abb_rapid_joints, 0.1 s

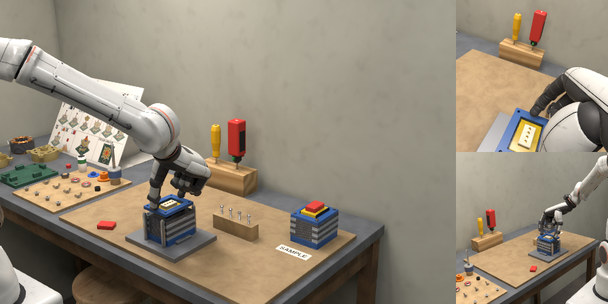R joints 39 -4 126 37 58 -77, 496 -129 933, 1 37 -93, 100 -4 0, 45, tips 22 22 177, 22 112 178, 9 64 89, -14 61 79, -31 59 72. Torso joints 407. Base. Camera -407 -1050 1496, 73 59 -33, 62 -78 -2
MoveAbsJ [38.8,-4.1,126.2,36.6,57.6,-76.8], vmax, fine, tool0;
g_MoveTo 44.8;
Set_thumb [21.5,22.0,176.8];
Set_index [21.6,112.1,178.3];
Set_middle [9.1,64.0,88.7];
Set_ring [-14.2,60.6,79.3];
Set_little [-31.1,59.3,72.4];
Set_torso [407.0];
Set_base [0.0,0.0,0.0];

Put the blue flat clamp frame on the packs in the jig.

MoveAbsJ [38.7,-3.5,126.8,37.6,56.7,-77.7], vmax, fine, tool0;
g_MoveTo 29.7;
Set_thumb [22.3,34.1,175.6];
Set_index [22.5,101.1,177.3];
Set_ring [-14.4,61.0,78.7];
Set_little [-30.5,59.3,72.5];
